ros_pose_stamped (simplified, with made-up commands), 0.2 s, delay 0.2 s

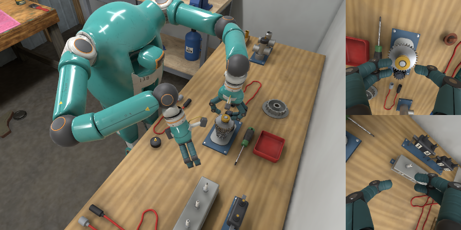R 555 -243 172, 49 -1 -87, 61 -71 35, 42, tips 0 -30 129, 12 29 131, -12 29 131. L 531 9 144, 1 0 -100, -96 -28 0, 42, tips 0 30 130, 12 -29 131, -12 -30 131. Base. Camera 753 -599 818, -42 53 -74, 78 63 0
right_pose: {position: {x: 0.5551, y: -0.2427, z: 0.1722}, orientation: {x: 0.894, y: 0.368, z: 0.234, w: 0.102}}
right_gripper: {position: 0.0417}
right_thumb: {thumb_x: 0.0000, thumb_y: -0.0300, thumb_z: 0.1293}
right_index: {index_x: 0.0115, index_y: 0.0288, index_z: 0.1311}
right_middle: {middle_x: -0.0115, middle_y: 0.0287, middle_z: 0.1309}
left_pose: {position: {x: 0.5312, y: 0.0085, z: 0.1442}, orientation: {x: 0.801, y: -0.599, z: 0.004, w: 0.000}}
left_gripper: {position: 0.0420}
left_thumb: {thumb_x: 0.0000, thumb_y: 0.0300, thumb_z: 0.1296}
left_index: {index_x: 0.0115, index_y: -0.0288, index_z: 0.1307}
left_middle: {middle_x: -0.0115, middle_y: -0.0295, middle_z: 0.1307}
base: {forward: 0.0000, left: 0.0000, turn_left: 0.000}

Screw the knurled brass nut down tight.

right_pose: {position: {x: 0.5548, y: -0.2427, z: 0.1727}, orientation: {x: 0.894, y: 0.368, z: 0.234, w: 0.102}}
right_index: {index_x: 0.0115, index_y: 0.0289, index_z: 0.1310}
right_middle: {middle_x: -0.0115, middle_y: 0.0288, middle_z: 0.1308}
left_pose: {position: {x: 0.5176, y: 0.0561, z: 0.1961}, orientation: {x: 0.796, y: -0.596, z: 0.103, w: -0.019}}
left_thumb: {thumb_x: 0.0000, thumb_y: 0.0305, thumb_z: 0.1296}
left_index: {index_x: 0.0115, index_y: -0.0294, index_z: 0.1306}
left_middle: {middle_x: -0.0115, middle_y: -0.0301, middle_z: 0.1304}
base: {forward: 0.0001, left: 0.0000, turn_left: 0.000}
